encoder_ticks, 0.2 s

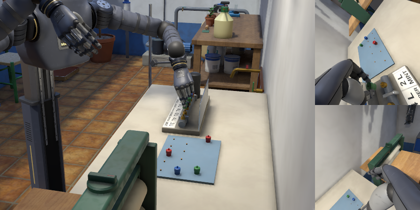R joints 69 62 -31 124 -115 91 -74, 527 -252 449, 42 61 -67, 76 -64 -11, 96, tips 15 -12 123, 21 106 124, 4 106 125, -13 107 122, -28 104 102. L joints 60 57 -73 109 61 -49 -7, 548 206 122, 23 16 -96, -56 83 0, 6, tips 14 -31 124, 16 -60 126, 7 -45 63, -10 -42 56, -22 -42 51. Torso joints 784. Base. Camera 1359 -1049 696, -56 74 -36, 80 61 1
2831,2753,1699,3455,738,3083,1210,96,15,-12,123,21,106,124,4,106,125,-13,107,122,-28,104,102,2735,2701,1221,3288,2739,1489,1971,6,14,-31,124,16,-60,126,7,-45,63,-10,-42,56,-22,-42,51,784,0,0,2048

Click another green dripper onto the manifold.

2832,2753,1698,3453,737,3083,1209,96,15,-12,123,21,106,124,4,106,125,-13,107,122,-28,104,102,2732,2774,1211,3334,2736,1509,1999,0,19,-62,110,22,-28,110,7,-45,63,-10,-44,55,-22,-42,50,784,0,0,2048
